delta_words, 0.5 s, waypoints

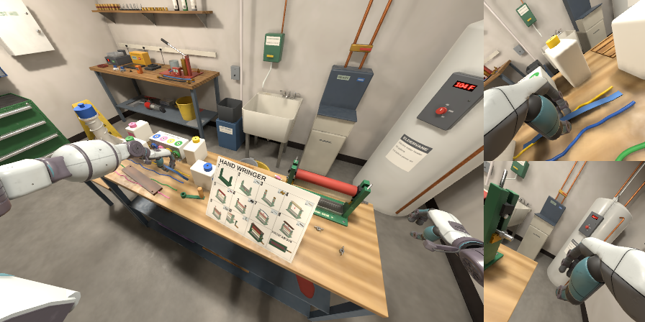R 659 601 267, 17 94 30, 47 -34 81, 31, tips 22 32 154, 34 83 155, 9 84 154. L -439 698 676, 2 100 3, -49 4 -87, 12, tips 21 -41 153, 33 -73 155, 9 -74 155. Base. Camera 727, 0 69 72, 100 0 0

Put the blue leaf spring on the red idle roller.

R right 0 open 1t500499500i500500500m500500500 L up 19 close 12t501489497i499506498m499506498 B500500500
